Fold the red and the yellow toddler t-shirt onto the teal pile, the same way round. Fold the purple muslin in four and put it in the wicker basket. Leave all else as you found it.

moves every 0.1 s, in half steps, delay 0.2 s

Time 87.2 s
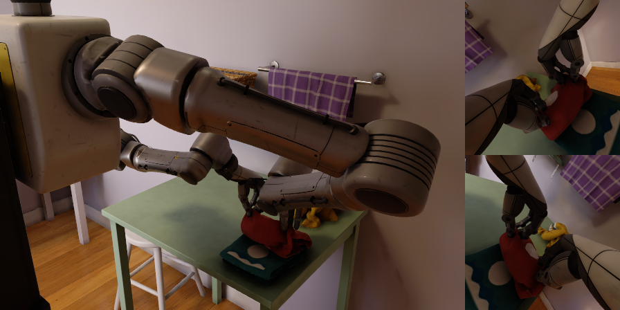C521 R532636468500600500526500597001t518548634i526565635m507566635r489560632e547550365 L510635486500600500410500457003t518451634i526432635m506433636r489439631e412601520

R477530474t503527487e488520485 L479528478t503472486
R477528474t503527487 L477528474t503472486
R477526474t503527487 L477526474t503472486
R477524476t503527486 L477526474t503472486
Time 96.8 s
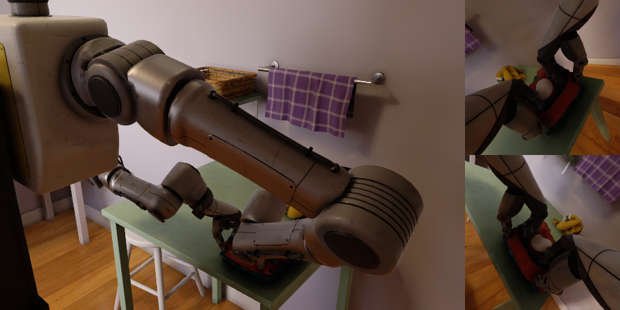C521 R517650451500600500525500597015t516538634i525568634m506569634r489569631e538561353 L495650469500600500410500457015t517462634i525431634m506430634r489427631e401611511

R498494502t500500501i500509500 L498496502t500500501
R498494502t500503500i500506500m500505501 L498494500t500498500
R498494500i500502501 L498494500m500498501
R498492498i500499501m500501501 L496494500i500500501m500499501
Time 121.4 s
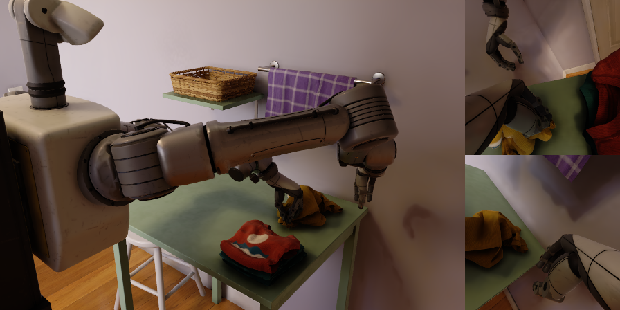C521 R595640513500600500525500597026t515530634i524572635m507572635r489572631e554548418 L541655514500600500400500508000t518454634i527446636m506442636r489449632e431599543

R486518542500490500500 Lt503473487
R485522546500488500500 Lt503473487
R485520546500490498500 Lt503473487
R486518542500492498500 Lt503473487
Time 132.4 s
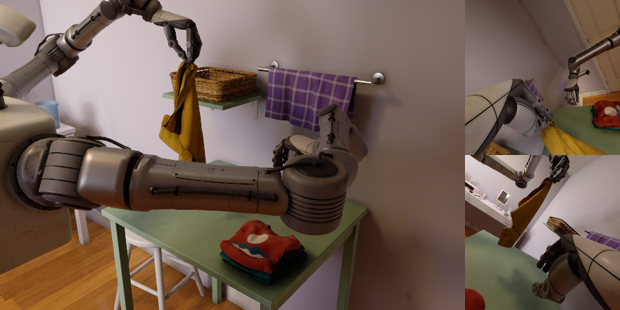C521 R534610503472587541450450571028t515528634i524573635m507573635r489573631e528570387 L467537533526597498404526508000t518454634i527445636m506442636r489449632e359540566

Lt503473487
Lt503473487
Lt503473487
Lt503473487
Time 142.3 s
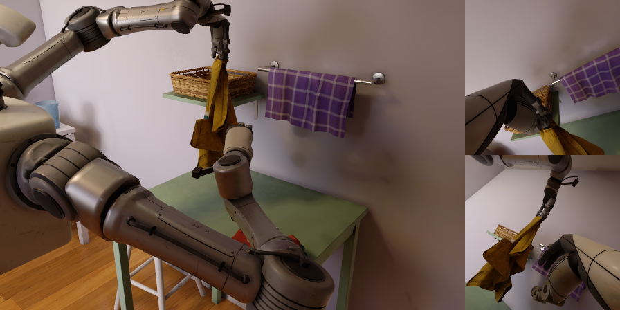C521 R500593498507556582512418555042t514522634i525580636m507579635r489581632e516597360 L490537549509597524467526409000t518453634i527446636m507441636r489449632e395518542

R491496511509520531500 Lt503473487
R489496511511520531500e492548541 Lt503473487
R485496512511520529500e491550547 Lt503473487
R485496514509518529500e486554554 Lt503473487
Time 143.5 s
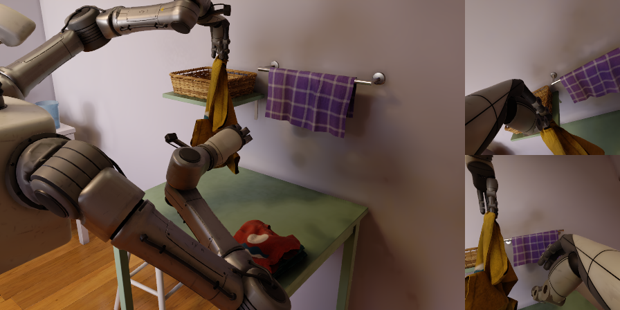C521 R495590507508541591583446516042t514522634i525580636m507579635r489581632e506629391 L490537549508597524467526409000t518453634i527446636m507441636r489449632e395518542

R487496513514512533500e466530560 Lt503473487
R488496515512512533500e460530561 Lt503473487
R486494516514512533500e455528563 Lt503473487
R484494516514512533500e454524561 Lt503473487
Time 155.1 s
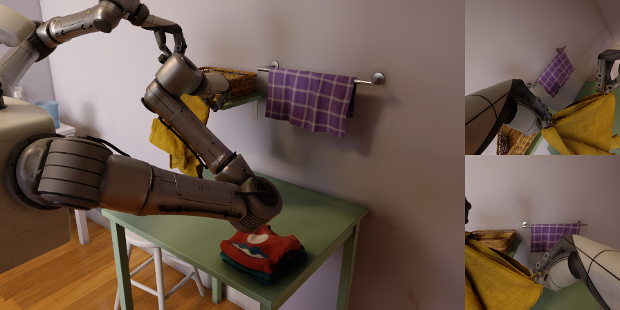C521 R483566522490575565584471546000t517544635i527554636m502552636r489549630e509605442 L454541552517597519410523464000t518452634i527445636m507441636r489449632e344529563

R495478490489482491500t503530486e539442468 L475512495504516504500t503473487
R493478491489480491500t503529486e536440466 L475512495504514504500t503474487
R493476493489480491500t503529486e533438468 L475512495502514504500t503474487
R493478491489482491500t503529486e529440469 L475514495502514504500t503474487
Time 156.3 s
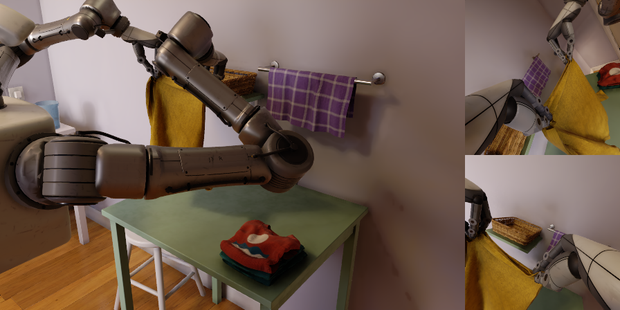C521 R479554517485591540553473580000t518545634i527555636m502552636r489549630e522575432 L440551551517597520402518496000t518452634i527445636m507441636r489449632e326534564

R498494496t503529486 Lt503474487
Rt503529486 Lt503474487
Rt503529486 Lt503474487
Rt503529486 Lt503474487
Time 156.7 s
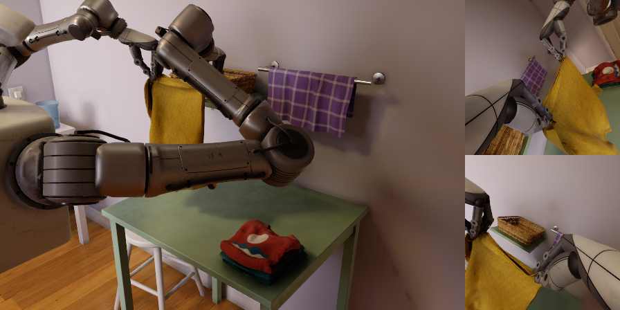C521 R478552517486592536547475584000t518545634i527555636m502552636r489549630e522572433 L437552550516597520401517501000t518452634i527445636m507441636r489449632e323535563

R500498496t503529486 Lt503474487
Rt503529486 Lt503474487
R500498496t503529486 L500498496t503474487
Rt503529486 Lt503474487
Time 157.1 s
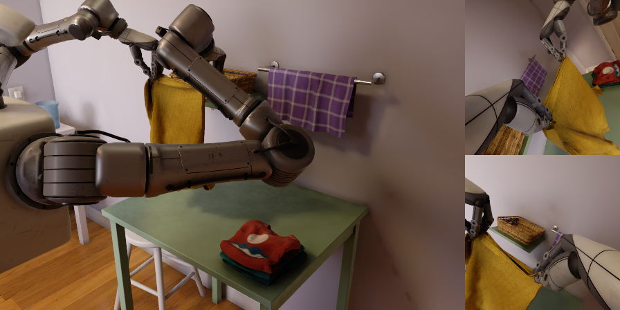C521 R478552517486592536547475584000t518545634i527555636m502552636r489549630e522572433 L437552550516597520401516501000t518452634i527445636m507441636r489449632e323535563

Rt503529486 Lt503474487
R500498496t503529486 Lt503474487
Rt503529486 Lt503474487
R500498496t503529486 Lt503474487
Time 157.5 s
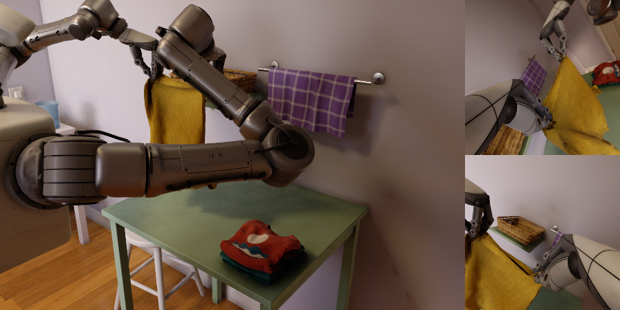C521 R478552517486592536547475584000t518545634i527555636m502552636r489549630e522572433 L437552550516597520401516501000t518452634i527445636m507441636r489449632e323535563

Rt503529486 Lt503474487
Rt503529486 Lt503474487
Rt503529486 Lt503474487
Rt503529486 Lt503474487
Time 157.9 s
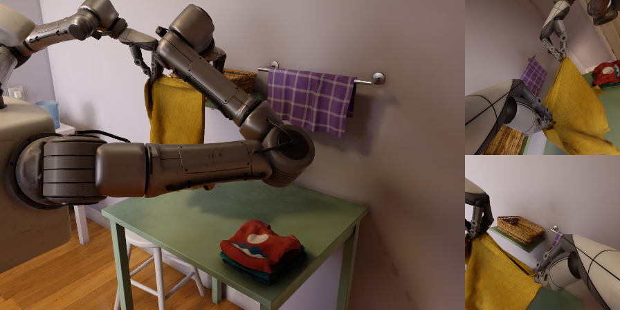C521 R478552516486592536547475584000t518545634i527555636m502552636r489549630e522572432 L437552550516597520401516501000t518452634i527445636m507441636r489449632e323535563

Rt503529486 Lt503474487
Rt503529486 Lt503474487
Rt503529486 Lt503474487
Rt503529486 Lt503474487
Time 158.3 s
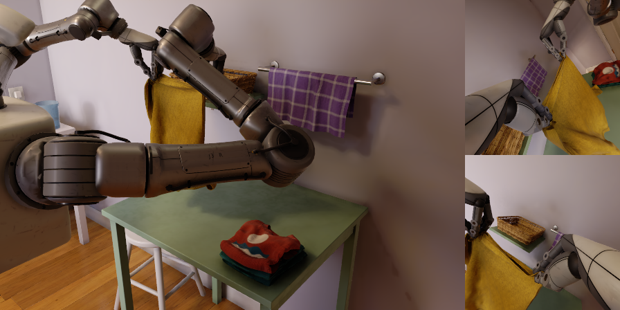C521 R478552516486592536547475584000t518545634i527555636m502552636r489549630e522572432 L437552550516597520401516501000t518452634i527445636m507441636r489449632e323535563

Rt503529486 Lt503474487
Rt503529486 Lt503474487
Rt503529486 Lt503474487
Rt503529486 Lt503474487
Rt503529486 Lt503474487
Rt503529486 Lt503474487
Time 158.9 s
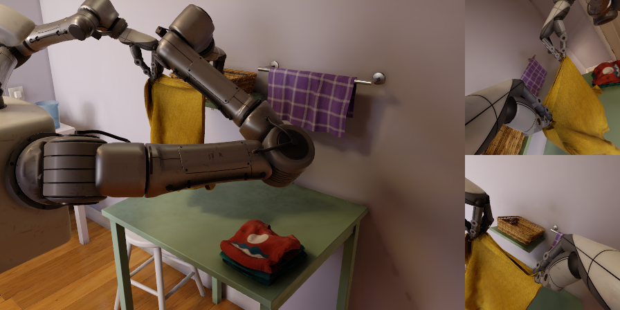C521 R478552516486592536547475584000t518545634i527555636m502552636r489549630e522572432 L437552550516597520401516501000t518452634i527445636m507441636r489449632e323535563

Rt503529486 Lt503474487
Rt503529486 Lt503474487
Rt503529486 Lt503474487
Rt503529486 L500500496t503474487
R497500492498500500500t503529486e505492489 L497502492500494500500t503474487
R497502488t503529486e508486481 L497504488498488498500t503474487
R494502483496500500500t503529486e510482477 L496504482496482498500t503474487
R494504479494500501500t503529486e508482479 L494508479494478499500t503474487
R494504479494500501500t503529486 L494508479494474499500t503474487
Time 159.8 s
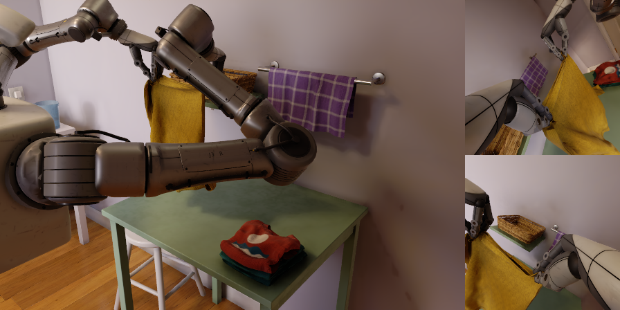C521 R478553516486593535547475585000t518545634i527555636m502552636r489549630e523570430 L437553549516597520401516498000t518452634i527445636m507441636r489449632e323535563

R492506481494500501500t503529486 L494510479492474501500t503474487
R492504481494500499500t503529486e503486492 L494510481492474501500t503474487
R492504481494502499500t503529486e508480485 L494510481494474499500t503474487
R492504479494502501500t503529486e506480481 L492508479494476499500t503474487
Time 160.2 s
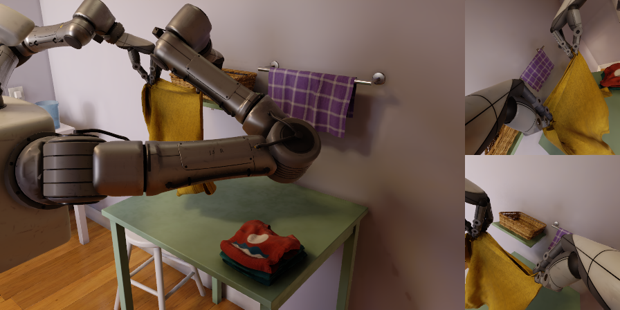C521 R476554511486594531548479585000t518545634i527555636m502552636r489549630e524567427 L436555545513598517404517478000t518452634i527445636m507441636r489449632e325534563

R492504479494500501500t503529486e508484479 L492508479494476501500t503474487
R492506481494500501500t503529486e504484483 L494510479494474501500t503474487
R494506481494500501500t503529486e503490488 L494508481494474501500t503474487
R494504481494500501500t503529486e503490488 L494508481494474501500t503474487
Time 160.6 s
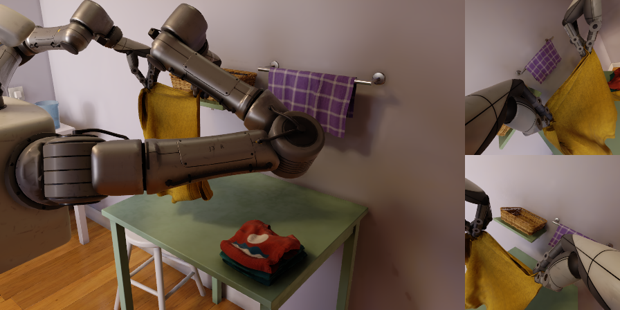C521 R475556508486595527548483586000t518545634i527555636m502552636r489549630e526563424 L435557541511598514410516460000t518452634i527446636m507441636r489449632e328532564

R492504481494502501500t503529486e502482486 L494508481494474501500t503474487e524486499
R492506481494502499500t503529486e502478486 L492508481494474501500t503474487e526484497
R492504481494502501500t503529486e502478486 L492508481494474503500t503474487e528482497
R492506483492504501500t503529486 L494508481494474503500t503474487e532484496
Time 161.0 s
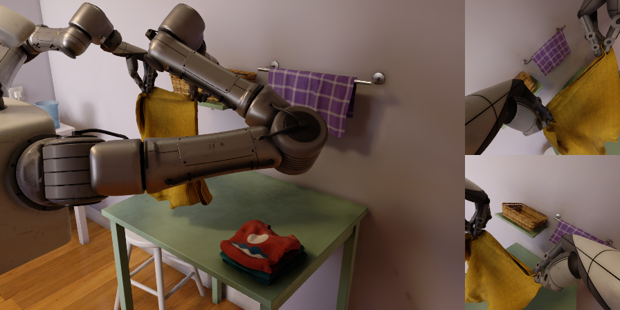C521 R474557504486596523549487586000t518545634i527555636m502552636r489549630e526559421 L434560537508599511420513442000t518452634i527446636m507441636r489449632e333530563

R492504483494504501500t503529486 L494508483494474503500t503474487e534488496
R492504483494504501500t503529486e499486494 L494508483494474505500t503474487
R492504483494504501500t503529486e500478486 L494508483496474504500t503474487
R492504483492504501500t503529486e500474486 L494506481496474502500t503474487
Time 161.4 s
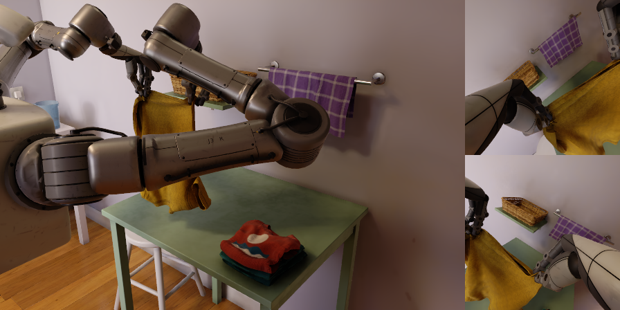C521 R472559500486597519552491585000t518545634i527555636m502552636r489549630e526556419 L432562533505600508432509427000t518452634i527446636m507441636r489449632e339526562

R492506483492504501500t503529486e499476488 L492506481494474503500t503474487
R492506483494504501500t503529486 L492506483494474503500t503474487e523474487
R492506483494504501500t503529486 L494508485494476503500t503474487e516462480
R492502485494502501500t503529486 L494504485496478502500t503474487e514464482
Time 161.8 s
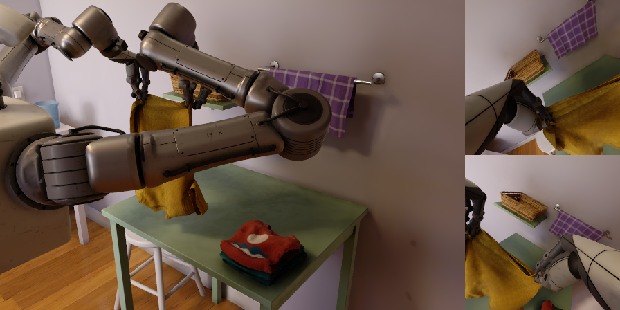C521 R471561497486598514554496584000t518545634i527555636m502552636r489549630e526550416 L431564529502600505447505415000t518452633i527446636m507441636r489449632e346522561

R493502489496502500500t503529486 L494504487496480502500t503474487e513472487
R495502490496502500500t503529486 L495502490498486502500t503474487e509478489
Rt503529486 L495502494498490502500t503474487e503482490
R498498496t503529486 Lt503474487
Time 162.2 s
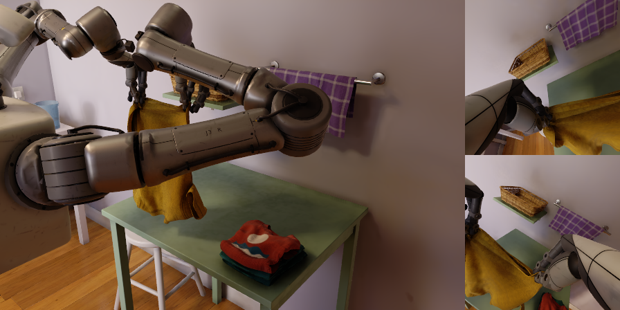C521 R469562494486598511556499583000t518545634i527555636m502552636r489549630e526548415 L430565526500600501462501407000t518452633i527446636m507441636r489449632e349515557

Rt503529486 Lt503474487
Rt503529486 L498498498t503474487
Rt503529486 Lt503474487
Rt503529486 Lt503474487
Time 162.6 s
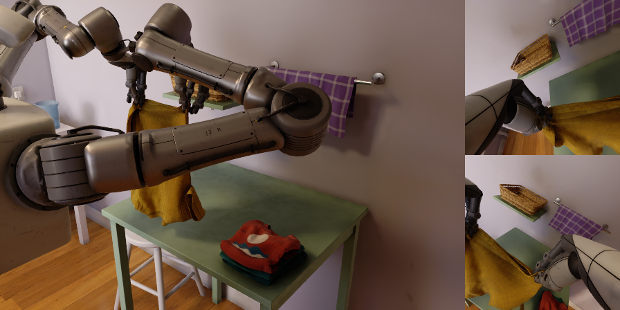C521 R469562493486598510557500582000t518545634i527555636m502552636r489549630e526548415 L430566526499600500466500406000t518452633i527446636m507441636r489449632e350512555

Rt503529486 Lt503474487
Rt503529486 Lt503474487
Rt503529486 Lt503474487
Rt503529486 Lt503474487
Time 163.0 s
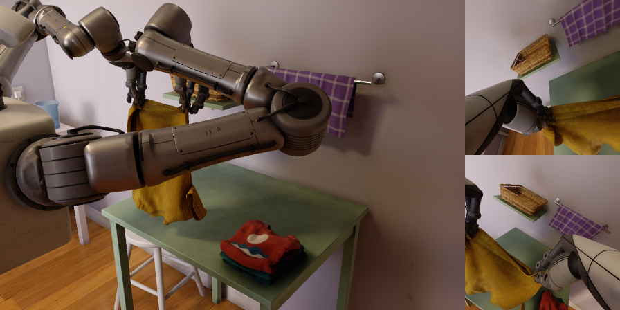C521 R469562493486598510557500582000t518545634i527555636m502552636r489549630e526548415 L430566526499600500466500406000t518452633i527446636m507441636r489449632e350512555

Rt503529486 Lt503474487
Rt503529486 Lt503474487
Rt503529486 Lt503474487
Rt503529486 Lt503474487
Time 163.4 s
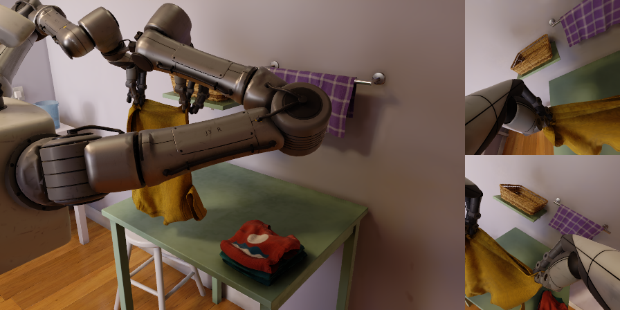C521 R469562493486598510557500582000t518545634i527555636m502552636r489549630e526548415 L430566526499600500466500406000t518452633i527446636m507441636r489449632e350512555

Rt503529486 Lt503474487
Rt503529486 Lt503474487
Rt503529486 Lt503474487
Rt503529486 Lt503474487
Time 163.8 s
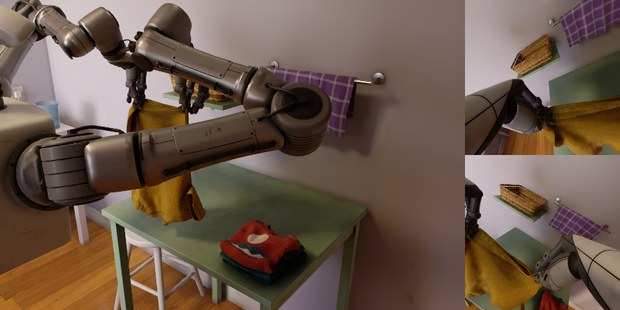C521 R469562493486598510557500582000t518545634i527555636m502552636r489549630e526548415 L430566526499600500466500406000t518452633i527446636m507441636r489449632e350512555

Rt503529486 Lt503474487
Rt503529486 Lt503474487
R498500498t503529486 Lt503474487
R498504500498496500500t503529486 L498504500t503474487
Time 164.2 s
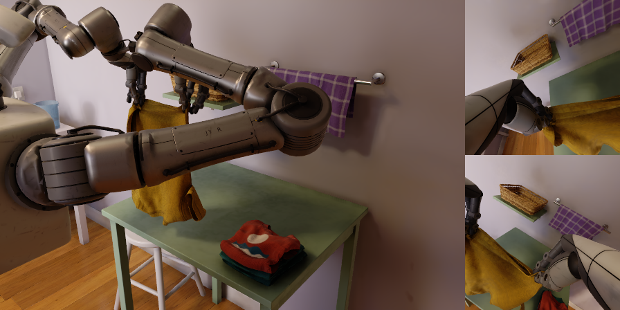C521 R469562493486598510557500582000t518545634i527555636m502552636r489549630e526548415 L430566526499600500466500406000t518452633i527446636m507441636r489449632e350512555

R498510502498488500500t503529486 L498510502498500500500t503474487
R503522506498480500500t503529486 L501522508498502500500t503474487
R507532511496474500500t503529486 L506532513498502502500t503474487
R512540517496472500500t503528486 L510538517496502502500t503474487
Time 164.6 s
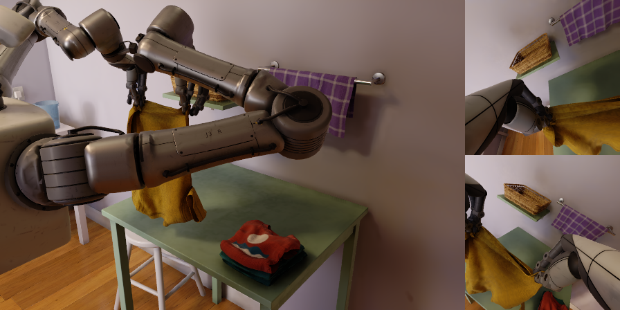C521 R469564494485599508552501586000t518545634i527555636m502552636r489549630e526550415 L430568526499600499466499406000t518452633i527446636m507441636r489449632e350513555

R514544521496470500500t503528486 L512540521496502502500t503474487
R517546522498474500500t503528486 L513542523498504502500t503474487
R517544522500478498500t503528486 L513542523500506500500t503474487
R517542522502486496500t503528486 L515540523502506498500t503474487
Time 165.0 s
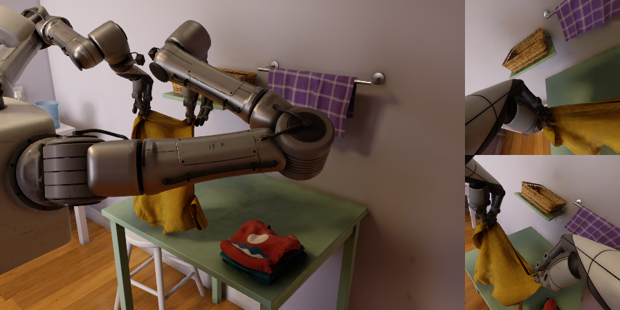C521 R472572497483599502535504594000t518545634i527555636m502552636r489549630e527559413 L432575530497600497464496407000t518452633i527446636m507441636r489449632e351519559

R519542522503494494500t503528486 L517540524504506496500t503474487
R521542524505500491500t503528486 L517538526506506495500t503474487
R521540526505500491500t503528486 L517538526506508495500t503474487
R521538528505500493500t503528486 L519536526506508495500t503474487
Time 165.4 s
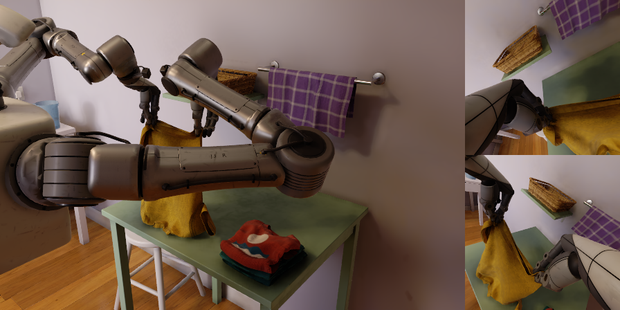C521 R476581502486599501525503597000t518545634i527555636m502552636r489549630e528567413 L436584535498600498460497408000t518452633i527446636m507441636r489449632e352526562

R523538528505500493500t503528486 L519536526506506495500t503474487
R523538528505500493500t503528486 L519534526506506495500t503474487e503530510
R523538528503500494500t503528486 L519534528506506495500t503474487e501530510
R523536528503500494500t503528486 L521534528506506495500t503474487e505534510
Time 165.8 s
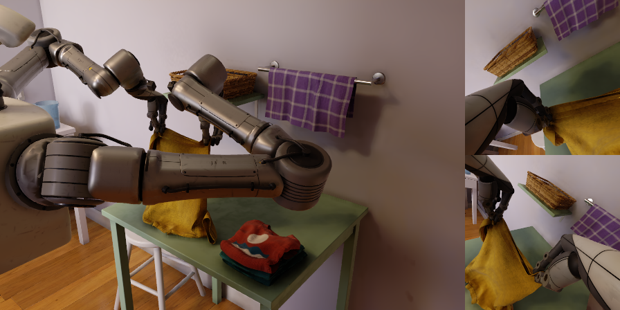C521 R482591509491599504525498597000t518545634i527555636m502552636r489549630e527574414 L441593541501600502455502411000t518452633i527446636m507441636r489449632e353534565

R523536528505502491500t503528486 L521536528506506495500t503474487e501536512
R521536528507504491500t503528486 L521536528507508493500t503474487e503534508
R521538528509506489500t503528486 L519536526511508493500t503474487e505536508
R523538526511508489500t503528486 L519536526511508493500t503474487
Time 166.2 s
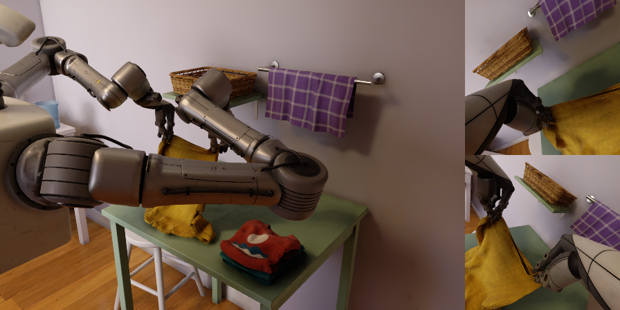C521 R487599516496600507526494597000t518545634i527555636m502552636r489549630e526580415 L446601548504600505451506413000t518452633i527446636m507441636r489449632e354540566

R523536526511510489500t503528486 L521536526511508493500t503474487
R523536528511510489500t503528486 L521536526511508493500t503474487
R521538528511508487500t503528486 L521536528511508491500t503474487
R521538528511508487500t503528487 L521536528511508491500t503474487
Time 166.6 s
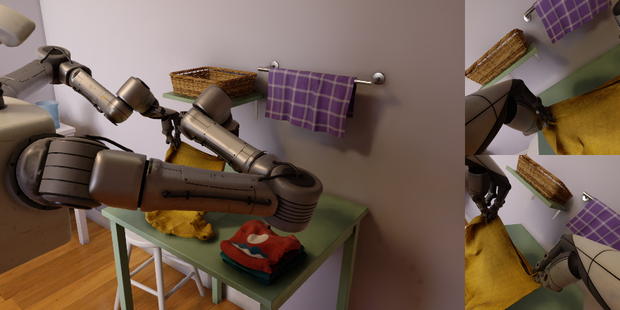C521 R492607522504599514530486594000t518545634i527555636m502552636r489549630e525587416 L451609554509599513446515417000t518452633i527446636m507441636r489449632e354547568

R523536528511508489500t503528487 L521536528511506493500t503474487
R523536530511508489500t503528487 L521534528511506493500t503474487
R523536528509510489500t503528486 L521534528511508491500t503474487e502534502
R521532526509508491500t503528486 L519532526511508493500t503474487
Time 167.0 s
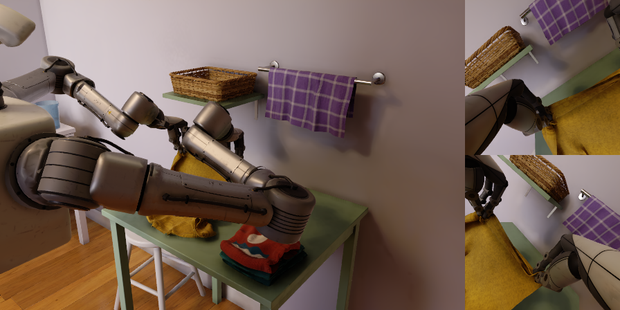C521 R498615529513597520534476591000t518545634i527555636m502552636r489549630e522595418 L456617560514597520443524422000t518452633i527446636m507441636r489449632e355555569

R519526522509506491500t503528486 L517526522509506493500t503474487
R514520517507504493500t503529486 L514520517506504495500t503474487
R509514511506504495500t503529487 L509514511504502496500t503474487
R505508506t503528487 L503506506504502498500t503474487
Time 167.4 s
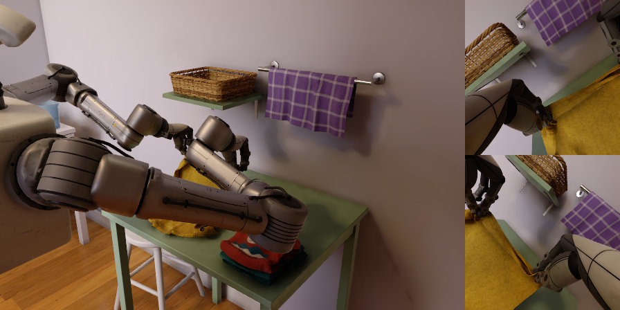C521 R502621534519595525537470588000t518545634i527555636m502552636r489549630e519602420 L460623565519595525440531426000t518452633i527446636m507441636r489449632e356562569

Rt503528486 L500500502t503474487
Rt503528486 Lt503474487
Rt503528486 Lt503474487
Rt503528486 Lt503474487
Rt503528486 Lt503474487
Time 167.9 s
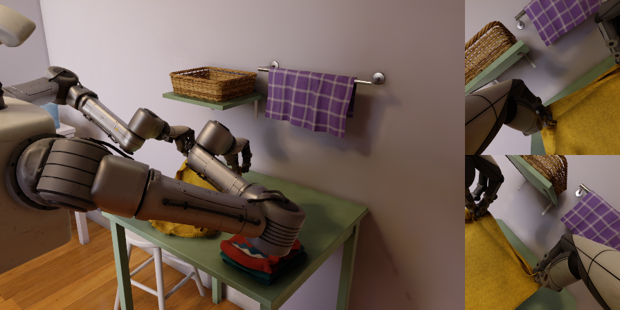C521 R503624536521594526538467587000t518545634i527555636m502552636r489549630e518604421 L462625567521594527440534428000t518452633i527446636m507441637r489449632e356564569

Rt503528486 Lt503474487
Rt503529487 Lt503474487
R502502502t503529487 L500502502t503474487
R507508507500502500500t503529486 L505508508500502500500t503474487
R514516515498504502500t503528486 L510516515502504500500t503474487
R519524522t503528486 L516524520504506502500t503474487
R521530526498504502500t503528486e492504519 L519530524504508502500t503474487e512518499
R521532526498504502500t503528486 L519532526502508500500t503474487e512518499
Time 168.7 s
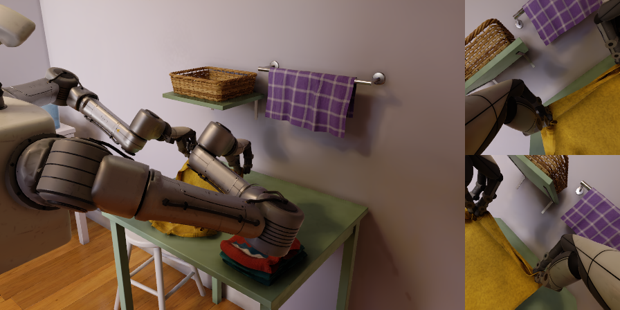C521 R505626537521594526539468586000t518545634i527555636m502552636r489549630e518605422 L463627569522594527439534429000t518452633i527446636m507441637r489449632e356565569

R523530526498504504500t503528486 L519532526504508500500t503474487e512518497
R523530526498504504500t503528486 L519532526504508502500t503474487e510526497
R521528528498504502500t503528486 L519530526504508502500t503474487e512524497
R521534526498504502500t503528486 L519534526504508502500t503474487e514524496
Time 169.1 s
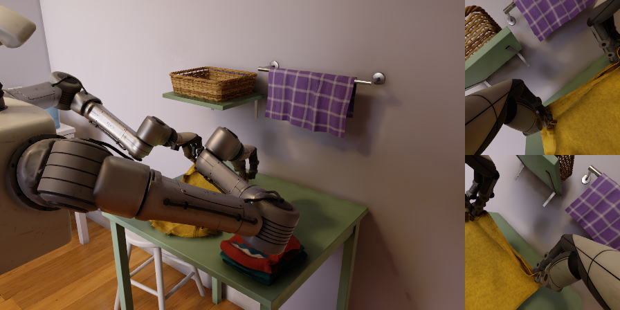C521 R510633543519595523542471586000t518545634i527555636m502552636r489549630e516606425 L468634574522594528434535433000t518452633i527446636m507441637r489449632e358569569

R523528528498504504500t503528486 L521528528504510500500t503474487e514520496
R523530526496504504500t503528487 L519532524502510502500t503474487
R523530526493504507500t503528487 L519530526500512504500t503474487
R523532528489502509500t503528487 L519530528495514509500t503474487
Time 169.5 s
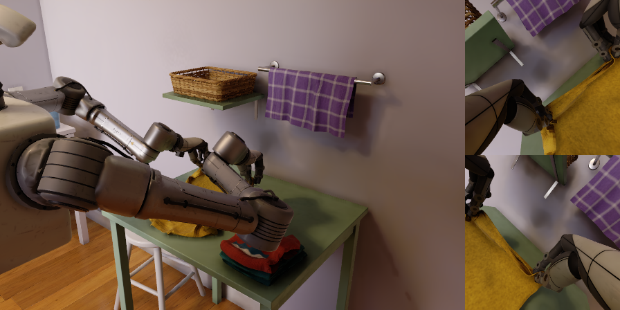C521 R515640549517596521546474585000t518545634i527555636m502552636r489549630e513608430 L472641580523593529430536438000t518452633i527446636m507441637r489449632e361573568

R523532530487500511500t503528486 L519530528491514513500t503474487
R523530528485500512500t503528486 L521528528489514513500t503474487
R523530528483500514500t503528486 L521528528489516513500t503474487e537488490
R525530527483500514500t503528487 L521528528489518513500t503474487e545482487
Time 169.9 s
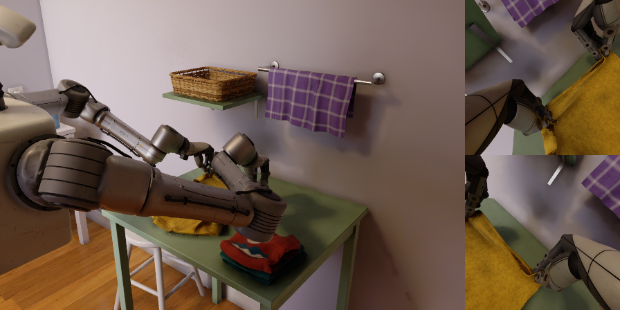C521 R520648555511599513548484586000t518545634i527555636m502552636r489549630e511607438 L477648586519595523422529444000t518452633i527446636m507441637r489449632e364574567

R521528526485500512500t503528487 L519526526489516513500t503474487e553478484
R518526520485500512500t503528487 L516524520491514513500t503474487
R516520516487500509500t503528486 L514516517493512511500t503474487
R511512511491500507500t503528486 L507510513495508507500t503474487
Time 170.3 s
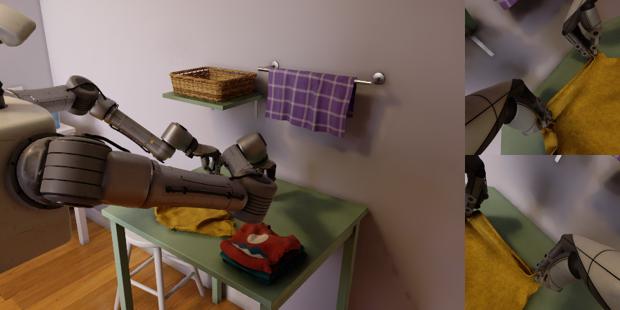C521 R524654560501600502549498587000t518545634i527555636m502552636r489549630e506602449 L481654591513598515415518451000t518452633i527446636m507441637r489449632e373571565

R505506506t503528487 L503504508496504504500t503474487
Rt503528487 Lt503474487
Rt503528487 Lt503474487
Rt503528486 L498498498t503474487
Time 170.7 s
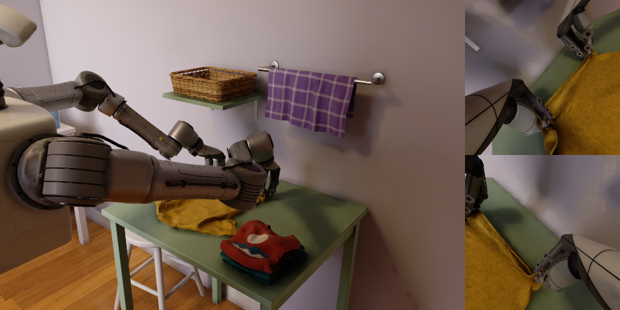C521 R527659564494600493549509587000t518545634i527555636m502552636r489549630e502599457 L483658595507599508410509457000t518452633i527445636m507441637r489449632e381567562

Rt503528486 Lt503474487
Rt503528487e497486510 Lt503474487
R498498498t503528487e503474512 Lt503474487
Rt503528487e507466511 Lt503474487
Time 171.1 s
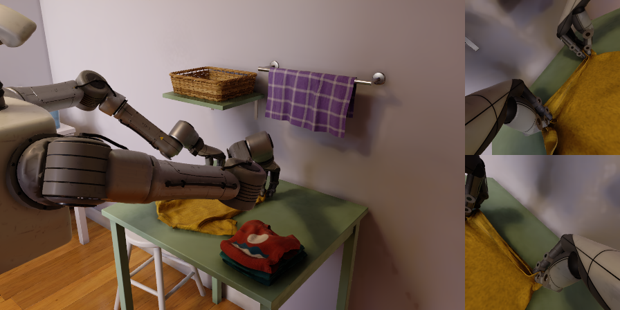C521 R527659564494600494549508587000t518545634i527555636m502552636r489549630e502599457 L483658595506599508410509457000t518452633i527445636m507441637r489449632e381567562

Rt503528486e507464511 Lt503474487
R500494498500502500500t503528486e503464512 Lt503474487
R498488498500504500500t503528487e499476510 Lt503474487
R494482499502506498500t503528487 Lt503474487
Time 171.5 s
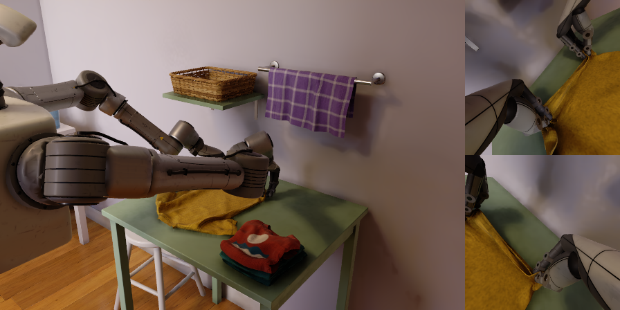C521 R527659564495600493549508587000t518545634i527555636m502552636r489549630e504592457 L483658595506599508410509457000t518452633i527446636m507441637r489449632e381567562

R488478503502510496500t503528487 Lt503474487
R485478508502514496500t503528486 Lt503474487
R477478513501518492500t503528486 Lt503474487
R473482515499518488500t503528487 Lt503474487
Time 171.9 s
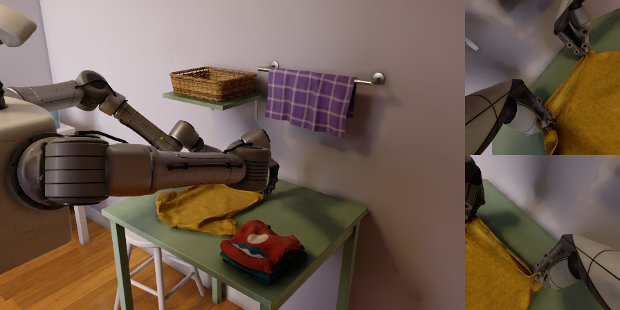C521 R526656565496600495553507584000t518545634i527555636m502552636r489549630e505589457 L483658595506599508410509457000t518452633i527446636m507441636r489449632e381567562

R470486515497518488500t503528487 Lt503474487
R472488517497516488500t503528487 Lt503474487
R472492517497516490500t503528487 Lt503474487
R472498517497516490500t503528487 Lt503474487
